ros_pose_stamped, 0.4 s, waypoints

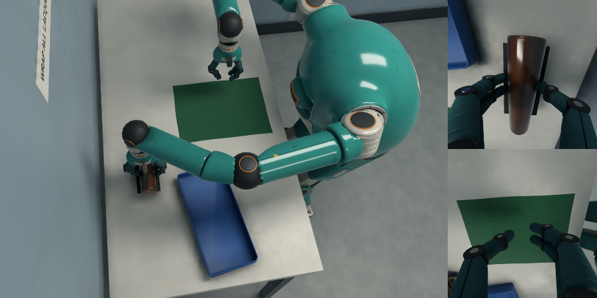R 375 -137 110, 1 -1 -100, -100 0 -1, 24, tips 0 -22 146, 12 20 147, -12 20 147. L 666 152 51, 0 0 -100, 100 4 0, 49, tips 0 33 145, 12 -33 147, -12 -34 147. Base. Camera 571 683 1197, -12 -44 -89, -99 16 5
right_pose: {position: {x: 0.3752, y: -0.1374, z: 0.1095}, orientation: {x: 0.706, y: -0.708, z: 0.006, w: 0.002}}
right_gripper: {position: 0.0244}
right_thumb: {thumb_x: 0.0000, thumb_y: -0.0217, thumb_z: 0.1456}
right_index: {index_x: 0.0115, index_y: 0.0199, index_z: 0.1467}
right_middle: {middle_x: -0.0115, middle_y: 0.0199, middle_z: 0.1467}
left_pose: {position: {x: 0.6665, y: 0.1523, z: 0.0514}, orientation: {x: 0.693, y: 0.721, z: 0.000, w: 0.001}}
left_gripper: {position: 0.0494}
left_thumb: {thumb_x: 0.0000, thumb_y: 0.0331, thumb_z: 0.1453}
left_index: {index_x: 0.0115, index_y: -0.0331, index_z: 0.1466}
left_middle: {middle_x: -0.0115, middle_y: -0.0336, middle_z: 0.1467}
base: {forward: 0.0000, left: 0.0000, turn_left: 0.000}

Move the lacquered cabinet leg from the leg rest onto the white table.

right_pose: {position: {x: 0.3745, y: -0.1381, z: 0.1094}, orientation: {x: 0.706, y: -0.708, z: 0.006, w: 0.002}}
right_gripper: {position: 0.0246}
right_thumb: {thumb_x: 0.0000, thumb_y: -0.0223, thumb_z: 0.1453}
right_index: {index_x: 0.0115, index_y: 0.0196, index_z: 0.1463}
right_middle: {middle_x: -0.0115, middle_y: 0.0196, middle_z: 0.1463}
left_pose: {position: {x: 0.6665, y: 0.1523, z: 0.0874}, orientation: {x: 0.693, y: 0.721, z: 0.001, w: 0.002}}
left_gripper: {position: 0.0346}
left_thumb: {thumb_x: 0.0000, thumb_y: 0.0132, thumb_z: 0.1394}
left_index: {index_x: 0.0115, index_y: -0.0172, index_z: 0.1426}
left_middle: {middle_x: -0.0115, middle_y: -0.0167, middle_z: 0.1427}
base: {forward: -0.0005, left: 0.0004, turn_left: 0.000}
